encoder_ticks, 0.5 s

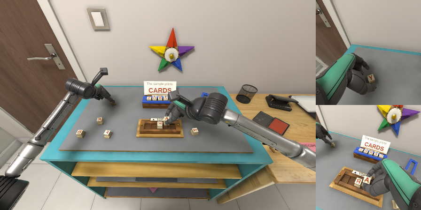R joints 50 45 -54 125 -143 68 -104, 470 -27 91, 0 47 -88, 100 1 0, 7, tips 15 31 124, 15 61 126, 7 45 62, -10 43 55, -22 42 51. L joints 35 35 -19 97 23 -70 68, 633 266 61, 28 -37 -88, -80 -61 0, 28, tips 15 -17 125, 15 -77 126, 7 -44 74, -10 -40 66, -21 -39 60. Torso joints 237. Base. Head 1 36. Camera 145 2 473, 73 2 -69, 2 -100 0
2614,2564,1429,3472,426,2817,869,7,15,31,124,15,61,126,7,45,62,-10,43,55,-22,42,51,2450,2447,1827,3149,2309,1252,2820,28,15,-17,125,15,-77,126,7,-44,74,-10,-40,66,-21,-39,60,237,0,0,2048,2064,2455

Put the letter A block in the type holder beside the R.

2594,2563,1412,3466,383,2802,881,0,16,46,119,17,47,121,7,45,62,-11,43,55,-22,42,50,2450,2447,1827,3149,2309,1252,2820,28,15,-17,125,15,-77,126,7,-44,74,-10,-41,66,-21,-39,59,237,0,0,2048,2063,2453
